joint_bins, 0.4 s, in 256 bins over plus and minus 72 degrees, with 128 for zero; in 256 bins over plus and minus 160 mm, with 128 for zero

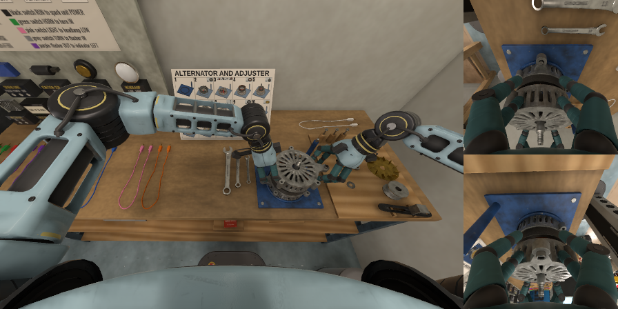R joints 79 85 -89 115 -75 70 26, 397 -296 114, 1 39 -92, -100 2 0, 54, tips 19 -35 131, 19 35 131, -19 36 131, -19 -36 131. L joints 92 8 -102 93 -86 58 84, 400 -127 114, 0 -34 -94, 100 -1 0, 55, tips 19 35 132, 19 -36 131, -19 -36 131, -19 36 131. Torso joints 742. Base. Head 0 54. Camera 127 -2 580, 58 0 -82, 0 -100 0

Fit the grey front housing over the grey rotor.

127 128 128 128 127 127 128 123 128 128 128 128 128 128 128 127 127 128 129 127 127 128 127 128 127 127 128 125 128 128 128 128 128 128 128 128 128 128 128 127 128 128 128 128 128 128
